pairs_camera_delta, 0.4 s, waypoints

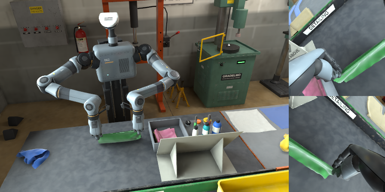R -275 242 1300, -3 55 83, 13 83 -55, 0, tips 16 35 124, 24 51 125, 6 51 124, -14 43 56. L -50 218 1324, -2 55 84, -13 -83 54, 0, tips 15 -40 124, 23 -47 124, 6 -51 125, -14 -43 56. Base. Camera 1782, -4 -87 -50

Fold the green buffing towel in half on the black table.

R: position x=+1 y=+41 z=-11 rotation rx=-2.5 ry=+0.3 rz=-0.3 thumb thumb_x=+4 thumb_y=+29 thumb_z=-12 index index_x=-1 index_y=-16 index_z=-7 middle middle_x=+0 middle_y=-13 middle_z=-7 ring ring_x=+0 ring_y=-2 ring_z=+1 | L: position x=+11 y=+41 z=-11 rotation rx=-2.8 ry=+0.4 rz=-0.2 thumb thumb_x=+6 thumb_y=-29 thumb_z=-13 index index_x=-1 index_y=+13 index_z=-6 middle middle_x=+0 middle_y=+12 middle_z=-7 ring ring_x=+0 ring_y=+0 ring_z=+0 | base forward=+0 left=+0 turn_left=+0.0
